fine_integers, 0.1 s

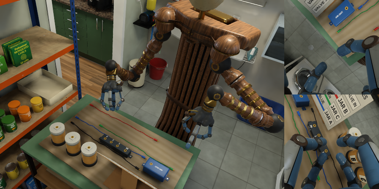R 620 -121 284, 44 61 -65, 70 -69 -17, 39, tips 0 -30 179, 30 0 179, 0 29 179, -30 0 179. L 458 385 368, 26 -1 -97, 31 -95 10, 40, tips 0 30 163, 146 0 157, 0 -30 163, -146 0 157. Base. Camera 1339 731 1364, -58 -50 -65, -71 69 11
61990,-12116,28399,-23417,-8760,-9483,3915,0,-2959,17884,2976,2,17869,1,2916,17864,-2966,2,17896,45777,38522,36784,30198,4934,3922,4008,0,2987,16291,14595,0,15746,0,-2981,16263,-14592,0,15749,0,0,0

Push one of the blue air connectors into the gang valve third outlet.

62056,-12068,26041,-23405,-8746,-9483,3988,0,-3027,17897,3013,2,17884,1,3017,17884,-3015,2,17917,45786,38499,34479,30203,4930,3925,4039,0,2980,16297,14556,0,15787,0,-3012,16282,-14553,0,15789,11,16,3
